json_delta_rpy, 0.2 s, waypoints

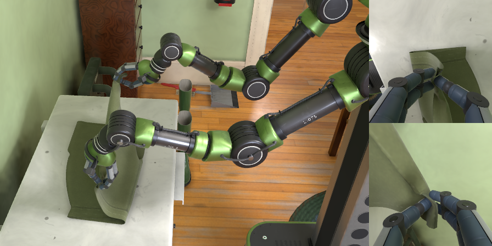R 806 -176 1089, 93 -12 -34, 32 -16 93, 0, tips 0 -5 146, 12 6 147, -12 7 148. L 804 257 998, 0 0 -100, 95 -30 0, 0, tips 0 14 143, 12 -1 146, -12 0 145. Base. Camera 600 1160 1929, -2 -79 -61, -100 0 4

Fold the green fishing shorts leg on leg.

{"right": {"position": {"x": -16.5, "y": -0.5, "z": -0.7}, "rotation": {"roll": -0.1, "pitch": 0.0, "yaw": -0.2}, "thumb": {"thumb_x": 0.0, "thumb_y": 25.2, "thumb_z": -15.2}, "index": {"index_x": 0.0, "index_y": -20.2, "index_z": -10.8}, "middle": {"middle_x": 0.0, "middle_y": -22.4, "middle_z": -11.6}}, "left": {"position": {"x": -15.6, "y": 1.9, "z": 0.2}, "rotation": {"roll": 0.4, "pitch": -0.4, "yaw": 0.0}, "thumb": {"thumb_x": 0.0, "thumb_y": -18.8, "thumb_z": -8.9}, "index": {"index_x": 0.0, "index_y": 15.8, "index_z": -9.0}, "middle": {"middle_x": 0.0, "middle_y": 14.4, "middle_z": -8.1}}, "base": {"forward": 11.1, "left": -0.1, "turn_left": 0.0}}
